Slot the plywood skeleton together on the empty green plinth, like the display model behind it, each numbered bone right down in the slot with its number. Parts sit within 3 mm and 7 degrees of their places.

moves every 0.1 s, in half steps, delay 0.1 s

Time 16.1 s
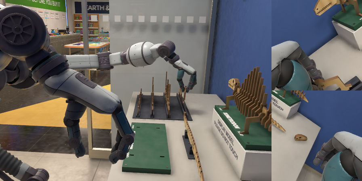C516 R481561351500600499600500493050t522523653i530593655m506594654e355549319 L573583559504600500402504519001t521457653i532438654m506434653e449558620

L471440466504534506500e508472491
L465454456505536504500e508482491
L458468451505536504500e505488493
L453480447504534506500e505490493
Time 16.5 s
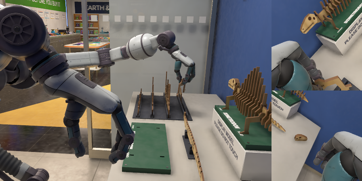C516 R481561351500600499600500493050t522523653i530593655m506594654e355549319 L566571551502600504410500544001t521457653i532438654m506434653e450552619

L452494444504534506500
L450504443504536506500t504477492m501506498
L450514443504536506500
L452518444504534506500
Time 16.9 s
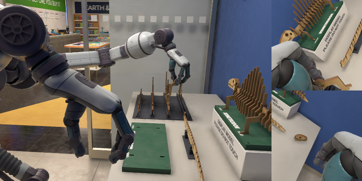C516 R481561351500600499600500493050t522523653i530593655m506594654e355549319 L556570541500600507422496563001t521457653i532438654m506434653e451552617

L452522444504534506500
L452526444504536506500
L452530446504536506500e511510485
L453530447504534506500e512510483
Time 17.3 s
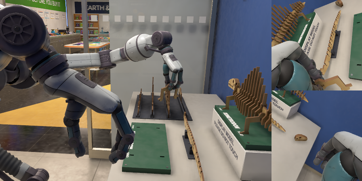C516 R481561351500600499600500493050t522523653i530593655m506594654e355549319 L545575528500599511445491583001t522458653i532438654m506434653e453555615

L453530447504534506500e512512481
L452532444504534506500e513514480
L453532447506534507500
L453532447506534507500
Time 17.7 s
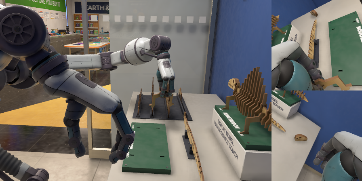C516 R481561351500600499600500493050t522523653i530593655m506594654e355549319 L535581516500599514468486594001t522458653i532438654m506434653e455557611

L453532447504536506500
L454532450504536506500
L453536447504532506500
L453542447503526503500t504477492i496516493m500506497e513516475
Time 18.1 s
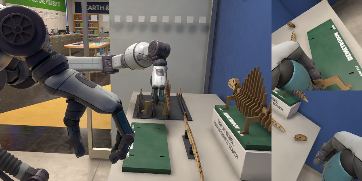C516 R481561351500600499600500493050t522523653i530593655m506594654e355549319 L525588505501598518494482598001t522458653i532438654m506434653e459561605

L459542454503518503500
L474536474501508503500
L490526489t506477492i501515494
L498514499
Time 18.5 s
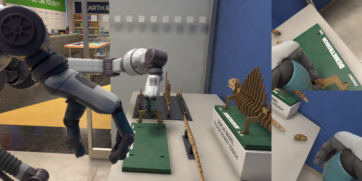C516 R481561351500600499600500493050t522523653i530593655m506594654e355549319 L517596497501598520505480598001t521457653i526437655m506436653e461564601

L500504500
hold
hold
hold
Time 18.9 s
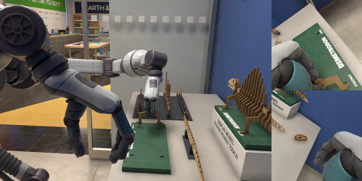C516 R481561351500600499600500493050t522523653i530593655m506594654e355549319 L517598497501598519505481598001t522457653i528437655m506435653e461565601

L500500500
L498504499
L493508495499500502500
L492510494497500503500t504478492
L496508494
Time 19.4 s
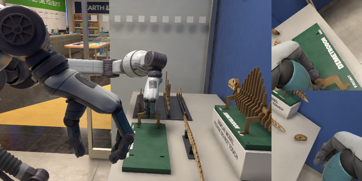C516 R481561351500600499600500493050t522523653i530593655m506594654e355549319 L516599496500598519505481598001t522457653i528437655m506435653e461566601

L500506496
L501504494
L499504493
L499504493
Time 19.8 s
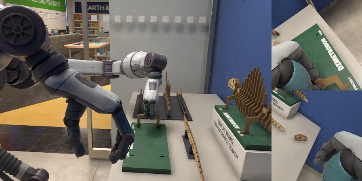C516 R481561351500600499600500493050t522523653i530593655m506594654e355549319 L516600495500598518505482598001t522457653i528437655m506435653e461567601

L500502496500498500500
L500502496500496500500
L500502496
hold
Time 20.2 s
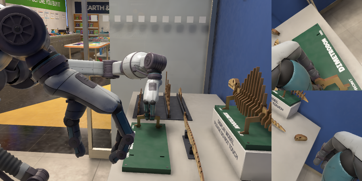C516 R481561351500600499600500493050t522523653i530593655m506594654e355549319 L516600494499598518504482598001t522457653i528437655m506435653e461568600

L500502500500504500500
L500502500500506500500
L499500502497504501500t503478493i501516493
L500500509491500500500
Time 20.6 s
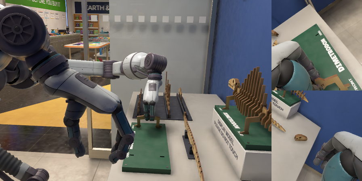C516 R481561351500600499600500493050t522523653i530593655m506594654e355549319 L516601494500598518507482598001t522457653i528437655m506435653e461568600

L502498516482496501500
L501500522478498501500
L502502525475500502500e468526543
L502504525472500503500
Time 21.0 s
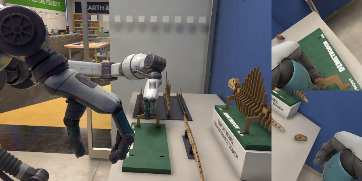C516 R481561351500600499600500493050t522523653i530593655m506594654e355549319 L516600497499600505505495600000t522457653i530437655m506435653e458572605

L501506522477500503500
L501508513
L499506502
L498506499
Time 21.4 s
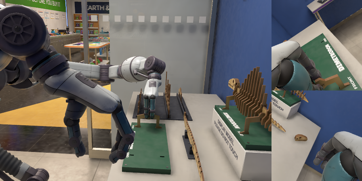C516 R481561351500600499600500493050t522523653i530593655m506594654e355549319 L517601500498600492505508600000t522457653i530437655m506435653e452576611

L500504500
hold
hold
hold
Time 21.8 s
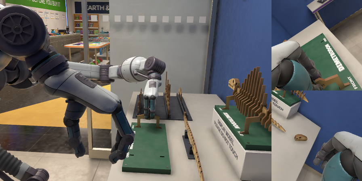C516 R481561351500600499600500493050t522523653i530593655m506594654e355549319 L517602500498600492505508600000t522457653i530437655m506435653e452577611

L498504499
Lt501488496i499509496m500503498
Lt500499500i500501500m500501500
Lt500501500i500499500m500499500
hold
Lt501500500i500499500m500499500
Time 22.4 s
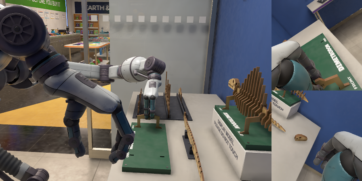C516 R481561351500600499600500493050t522523653i530593655m506594654e355549319 L517602500498600492505508600003t522459654i531436655m506435653e452577611

Lt501500500i500499500m500498500
Lt500504500i500495500m500495500
Lt500508499i500488498m500490500
Lt499510499i500480500m500487501
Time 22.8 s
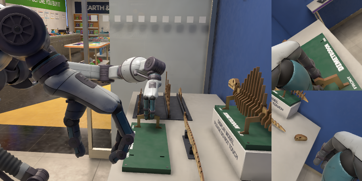C516 R481561351500600499600500493050t522523653i530593655m506594654e355549319 L516602500498600492505508600006t522460654i531434655m506432653e452577611

Lt499510500i499484500m500487502
Lt500507500i499490500m500489501
hold
Lt501500500
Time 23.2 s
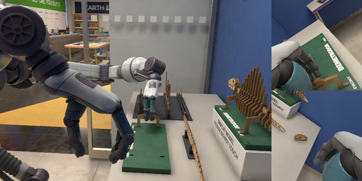C516 R481561351500600499600500493050t522523653i530593655m506594654e355549319 L516602500498600492505508600032t521470653i530416655m506419654e452577611

Lt500498500
L500490500
L500470500
L502450501
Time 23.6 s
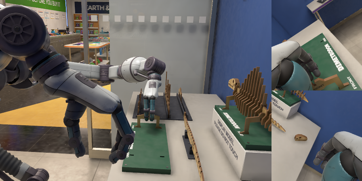C516 R481561351500600499600500493050t522523653i530593655m506594654e355549319 L516601500498600492505508600036t522471653i530414654m506414654e452577611

L503438503500498500500e506470501
L508430512500494500500e504462506
L515424531500488500500e499460513
L526426551500478500500e490462524
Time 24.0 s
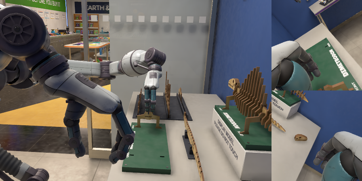C516 R481561351500600499600500493050t522523653i530593655m506594654e355549319 L517589501498600492503508600036t522470653i530414654m506414654e454571611

L538434569500470500500e480464535
L543446582500466500500e473468541
L548456591500462500500e472472540
L551466594500462500500e470476539
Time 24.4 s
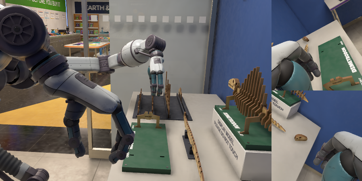C516 R481561351500600499600500493050t522523653i530593655m506594654e355549319 L525574515499600492483508598036t522470653i530414654m506414654e450563618

L552474595501462498500e471480536
L553480598503462499500e470482535
L551484599503462499500e474482530
L553486599501462498500e472486529
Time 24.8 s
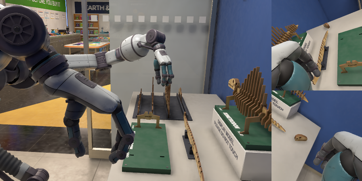C516 R481561351500600499600500493050t522523653i530593655m506594654e355549319 L534569533501600492459507591036t522470653i530414654m506414654e444558626

L553490598501462498500
L553494598503462499500
L553498598503462499500
L553500598503462499500e485490513
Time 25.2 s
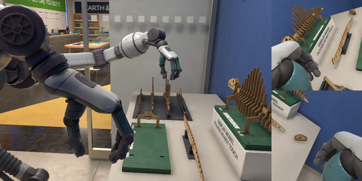C516 R481561351500600499600500493050t522523653i530593655m506594654e355549319 L547566557503600493432507573036t522470653i530414654m506414654e439556631

L552504597503462499500e489490510
L552506597503462499500e490490509
L553512598503462497500e493492506
L553518598503462497500e497496503
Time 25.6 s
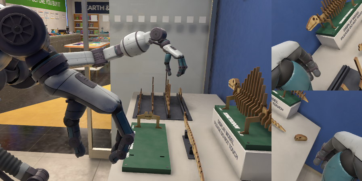C516 R481561351500600499600500493050t522523653i530593655m506594654e355549319 L559566579504600495415506552036t522470653i530414654m506414654e437554633

L552526595503462499500e501500498
L550538590503462499500e504506495
L547550582503464497500e503508497
L539564571503468497500
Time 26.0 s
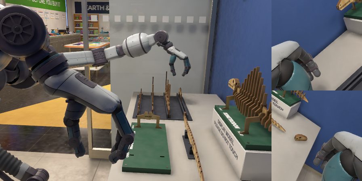C516 R481561351500600499600500493050t522523653i530593655m506594654e355549319 L570571599505600497403505525036t522470653i530414654m506414654e438553632

L531576555503474499500
L520574535503484499500
L511562516503492499500
L505542504
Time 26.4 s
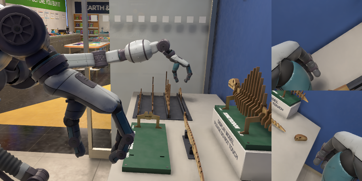C516 R481561351500600499600500493050t522523653i530593655m506594654e355549319 L576584611505600498400505508036t522470653i530414654m506414654e438558631

L500522500
L498508499501500498500
hold
hold
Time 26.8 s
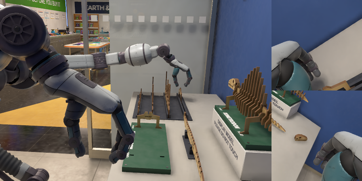C516 R481561351500600499600500493050t522523653i530593655m506594654e355549319 L577592613506600499400506505036t522470653i530414654m506414654e437560632

L500522500t500498500i500501500m500503500
L500542500t500496500i500503500m500505500
L499548502e494514504
L502540501t500496500i500503500m500505500e495510502
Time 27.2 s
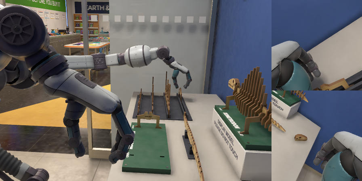C516 R481561351500600499600500493050t522523653i530593655m506594654e355549319 L577596613506600499400506505032t522469653i530415654m506416654e437562632

L500524500t499497500i500503500m500505500e497506501
Lt499497500i500503500m500505500
Lt500497500i500503500m500505500
Lt500497500i500503500m500505500
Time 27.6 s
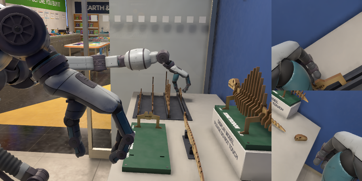C516 R481561351500600499600500493050t522523653i530593655m506594654e355549319 L577602613506600499400506505024t522465653i530419654m506421654e436563633

Lt500497500i500503500m500505500
Lt500497500i500503500m500505500
Lt500496500i500503500m500505500
Li500503500m500505500
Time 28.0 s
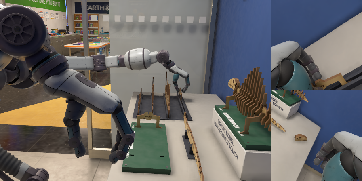C516 R481561351500600499600500493050t522523653i530593655m506594654e355549319 L577602613506600499400506505015t521461653i529423654m506428654e436563633

Lt500496500i500503500m500505500
Lt500496500i500504500m500505500
Lt500499500m500501500
Lt500501500i500504500
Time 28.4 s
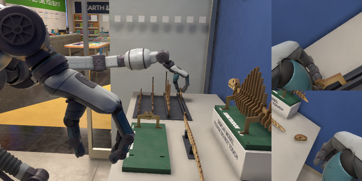C516 R481561351500600499600500493050t522523653i530593655m506594654e355549319 L577602613506600499400506505007t522458653i529426654m506433655e436563633

L500496500i500504500
L500488500i500504500
L500476500i500504501
L501466498i500504501
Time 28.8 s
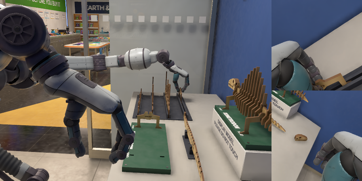C516 R481561351500600499600500493050t522523653i530593655m506594654e355549319 L577600613506600499400506505006t522459653i529431654m506433655e436563633

L500448496500502500500t500495499i500502499m500502499
L499432493501506503500t501486497i500507497m500506498
L495418487501512503500t502479494i500511495m500508497e512462492
L491410476504518502500t500502501i500499501m500500501
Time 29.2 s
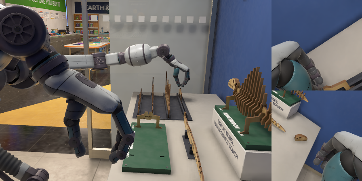C516 R481561351500600499600500493050t522523653i530593655m506594654e355549319 L577590612506600499400506507000t522454652i529436654m506435654e438559632

L486408463505524504500t500502502i500500501
L483412449505530504500t500500502
L479420434505534504500t500496500m500499500
L478442440503528503500t500494498i500504499m500502499
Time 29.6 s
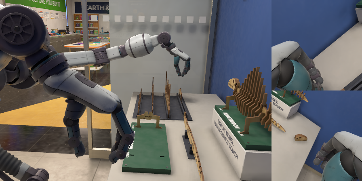C516 R481561351500600499600500493050t522523653i530593655m506594654e355549319 L574571605504600501403504525000t521453654i530435655m506436655e441552629

L488472467501514503500t501490496i500507497m500503498
Lt501489496i500508496m500504498
Lt501496499i500503499m500501500
L503510508500496500500t501499500i500501500m500498501
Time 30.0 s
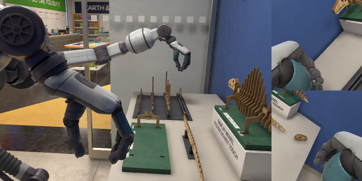C516 R481561351500600499600500493050t522523653i530593655m506594654e355549319 L571563596503600503407502537000t521450653i530436655m506437654e443549627

L508538526499488497500t500506501i500494501m500491502
L516566544497478497500t500516501i500486501m500483501
L520582554495472498500t500520501i500482501m500484500
L521582553495472498500t500516500i500483500m500484500
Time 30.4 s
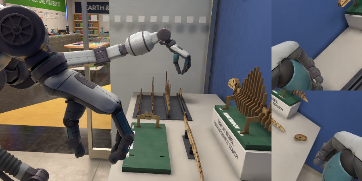C516 R481561351500600499600500493050t522523653i530593655m506594654e355549319 L573570602504600502404503529004t521455653i530431655m506430655e441552629

L518578545495472496500i499490499e485526515
L512570532497476497500e481524514
L505552518499486497500e490518509
L503534508501494498500
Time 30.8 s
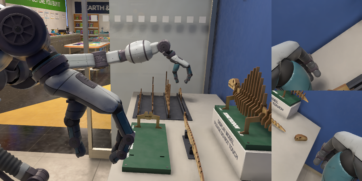C516 R481561351500600499600500493050t522523653i530593655m506594654e355549319 L577587611505600499400505509035t521470653i530414655m506414655e439558631

L500518504
hold
hold
hold
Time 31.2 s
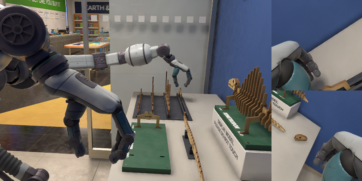C516 R481561351500600499600500493050t522523653i530593655m506594654e355549319 L577592612506600499400506506036t521471653i529414655m506414655e438560632

hold
L500520500498498499500t500496500i500503500m500503500
L500540500t500493500i500506500m500506500
L500548500
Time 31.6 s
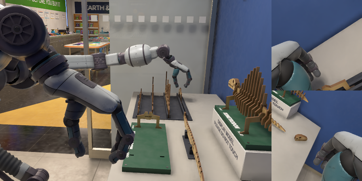C516 R481561351500600499600500493050t522523653i530593655m506594654e355549319 L577593612506600499400506505035t521470653i529414655m506414655e437561632

L500542500t500495500i500506500m500506500
L500524500t500495500i500506500m500506500
Lt500496500i500506500m500506500
Lt500495500i500506500m500506500
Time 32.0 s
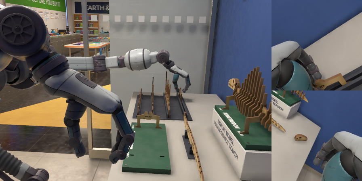C516 R481561351500600499600500493050t522523653i530593655m506594654e355549319 L577602612506600499400506505020t521463653i529422655m506422655e436565632

Lt500495500i500506500m500506500
Lt500495500i500506500m500506500
Lt500495500i500506500m500506500
Lt500500499i500507500m500506500
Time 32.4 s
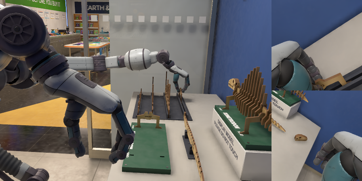C516 R481561351500600499600500493050t522523653i530593655m506594654e355549319 L577601612506600499400506505006t521457654i529430655m506430655e436564632

Lt500496499i500502499m500501499
Lt501488496i500506497m500503497
Lt502479493i500509495m500504496
Lt502478492i500512495m501506497
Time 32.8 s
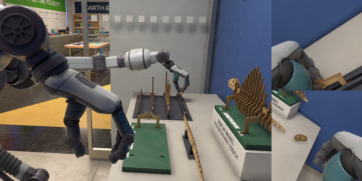C516 R481561351500600499600500493050t522523653i530593655m506594654e355549319 L577601612506600499400506505003t521456653i529433655m506432655e436564632

Lt502478492i500512495m501507497
L500494500
L500486500
L501474498
L501464498
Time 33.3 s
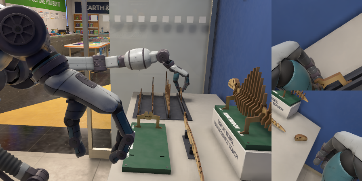C516 R481561351500600499600500493050t522523653i530593655m506594654e355549319 L577600613506600499400506505001t522454653i530434654m506433654e436564632

L499448497502502501500e505472498
L498430495502506501500
L496412485501512503500
L492404474503520503500
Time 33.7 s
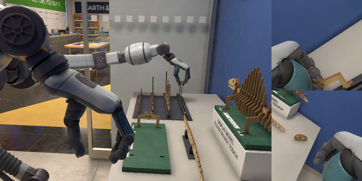C516 R481561351500600499600500493050t522523653i530593655m506594654e355549319 L577587611506600499401506508001t522454653i530434654m506433654e438559632

L487400459503528503500
L480408446505532504500
L477418433505534504500e520462480
L475428423505534504500e520464478
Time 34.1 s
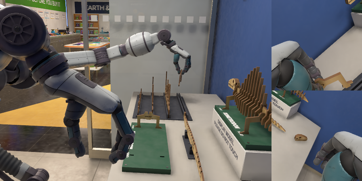C516 R481561351500600499600500493050t522523653i530593655m506594654e355549319 L573567602504600501404503529001t522454653i530434654m506433654e442552628

L470438415504534506500e521468477
L466448409504534506500
L466460402504534506500
L466466398504534506500
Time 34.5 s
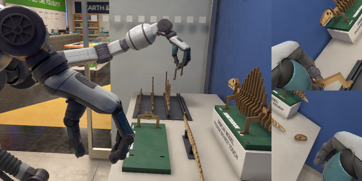C516 R481561351500600499600500493050t522523653i530593655m506594654e355549319 L566554584502600504415499552001t522454653i530434654m506433654e445546624

L463474394504536506500
L461480394505536504500e524490469
L461486394504534506500e523488468
L461490394504534506500e527488464
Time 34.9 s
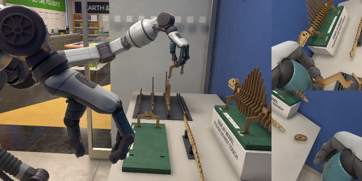C516 R481561351500600499600500493050t522523653i530593655m506594654e355549319 L559549564501600508429495570001t522454653i530434654m506433654e450544618

L462494392504534506500e529496458
L462496392504534506500e531496455
L460502391504534506500e532498451
L460504391504536506500e531498448
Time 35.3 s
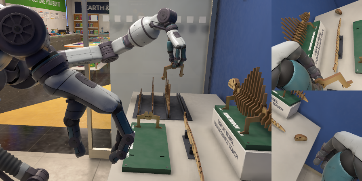C516 R481561351500600499600500493050t522523653i530593655m506594654e355549319 L550547538500599512452489587000t522454653i530434654m506433654e456542610

L460504391504536506500t503479493e530494446
L461506394505534504500
L461510394505534504500
L461512394504534506500
